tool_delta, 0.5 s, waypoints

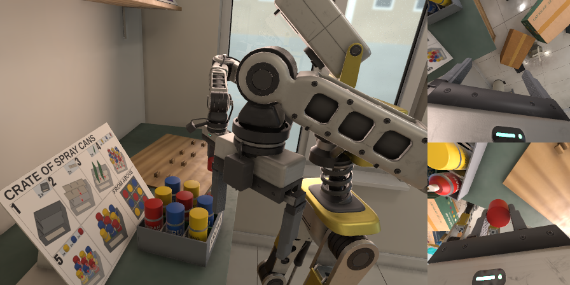R 28 421 833, 0 100 1, -50 0 87, 42. L 64 257 327, 0 100 0, 68 0 -73, 110. Base. Camera 566, 2 38 92, 100 -6 0

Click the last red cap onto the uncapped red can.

R562403482500501500490 L500500501500500500500 B500500500
